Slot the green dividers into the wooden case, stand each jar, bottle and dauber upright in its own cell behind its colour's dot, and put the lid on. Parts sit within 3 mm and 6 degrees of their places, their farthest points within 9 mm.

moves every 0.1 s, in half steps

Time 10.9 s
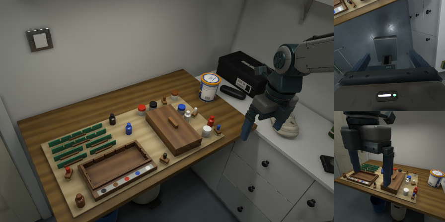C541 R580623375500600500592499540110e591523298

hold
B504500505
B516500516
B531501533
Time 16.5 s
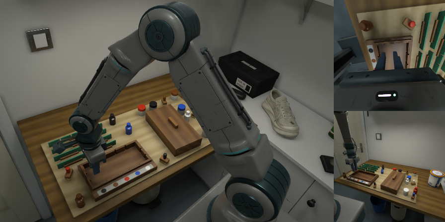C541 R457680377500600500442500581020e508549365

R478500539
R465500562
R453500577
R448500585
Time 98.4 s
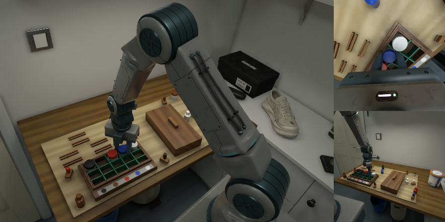C541 R477686404500600501597500476035e507552367

hold
R500500500499500498510
R500500500499500498508
hold
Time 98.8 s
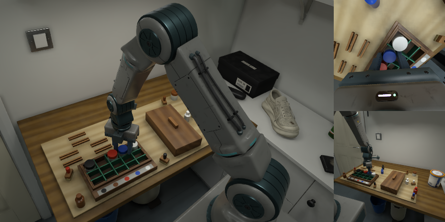C541 R477686404500600500597500476043e507552367

hold
R501496502
R502478503
R507458510
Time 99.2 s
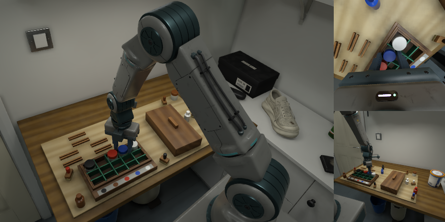C541 R478682405500600500597500476043e509550366

R523454542
R539462577
R547478596
R551488598500500500506
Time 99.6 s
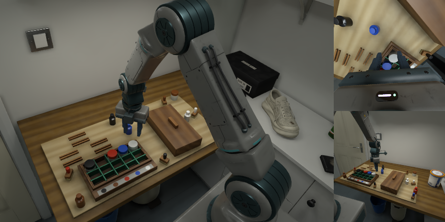C541 R486676421500600500597500476043e515549371

R551494598
R551496598
R551500598
R551500598
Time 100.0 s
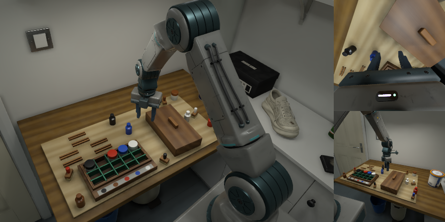C541 R497676442501600500597499476049e521553383

R551500598
R551500598
R549500599
R549500599
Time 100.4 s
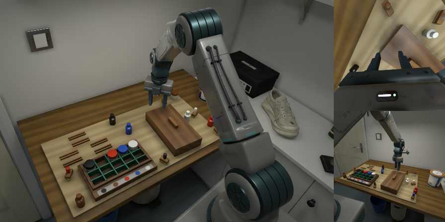C541 R509676463501600500597499476049e527561394

R551502598
R551502598
R551504598
R550506597
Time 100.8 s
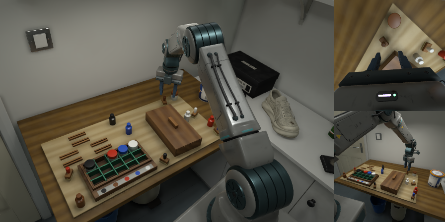C541 R520676484501600500597499476049e533574406

R548510593
R544516584
R530520559503500501500
R515518533
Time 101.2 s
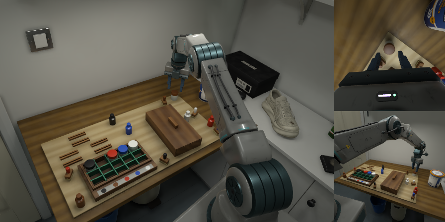C541 R528680499501600500597499476049e540591416

R504510514
hold
hold
hold
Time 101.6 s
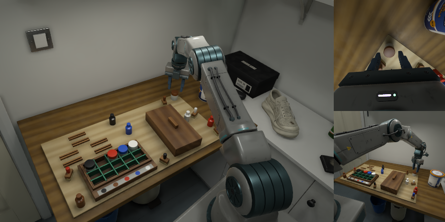C541 R529681500501600500597500476049e541594417

hold
hold
R500518500
R500536500
R500538500
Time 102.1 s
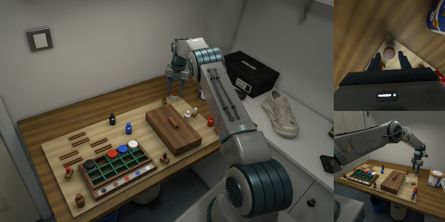C541 R529685500501600501597499476049e540596417

R500524500
R500510500
hold
hold
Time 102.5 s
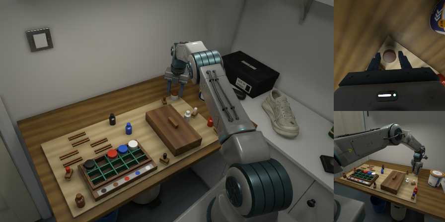C541 R529688500501600501597500476049e540598418

R500500500500500500483
hold
hold
hold
R500496500
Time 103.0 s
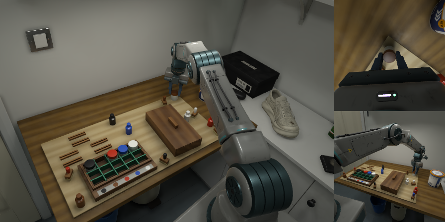C541 R529688500501600501597500476035e540599418

R498476497500500500496
R494452492
R485428474
R473420453
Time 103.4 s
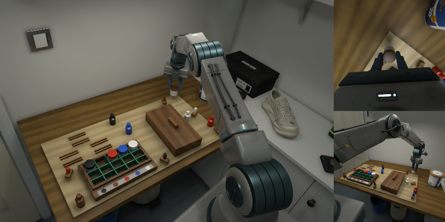C541 R526677497500600501597500476035e539590415

R460428433
R451448420
R447468413499502498500
R445480410
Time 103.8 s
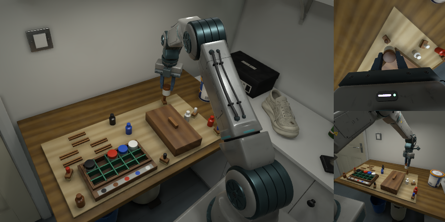C541 R515667480501600501597499475035e533569404

R443490408
R443496408
R443498408498502501500
R443498408
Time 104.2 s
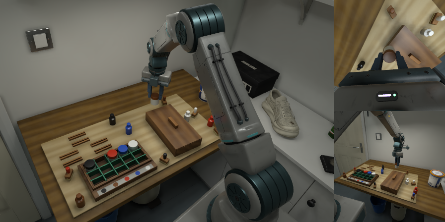C541 R503666460501600501597500474035e527558391

R443498408
R442500406
R442500406
R443500408
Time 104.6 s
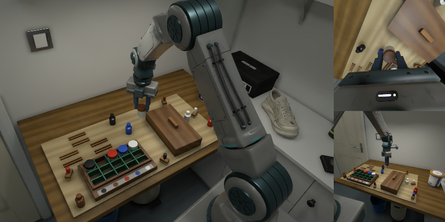C541 R490666440500600501597500474035e521551380

R443498408500502500500
R443500408
R444500405
R444500405
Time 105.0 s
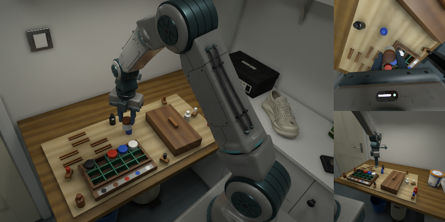C541 R477666420500600501596500473035e516546368

R443500408
R443502408
R443506408498502501500
R446512411
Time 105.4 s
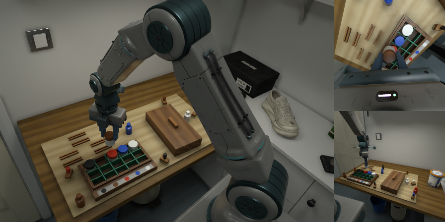C541 R465667400500600501596500472035e511545358

R457534432
R473554456
R487554480
R496538493
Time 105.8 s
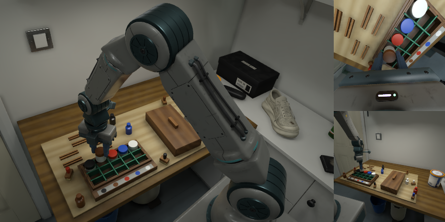C541 R459678391500600500596500472035e503550356

R500518500
hold
hold
hold
R503512501
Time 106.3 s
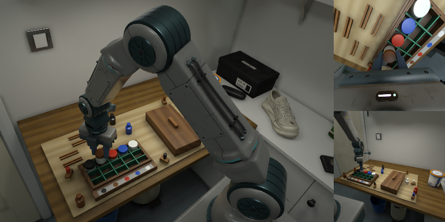C541 R459678391500600500596500472035e503550356

R503526501
R500532500
R498528501
R500520500
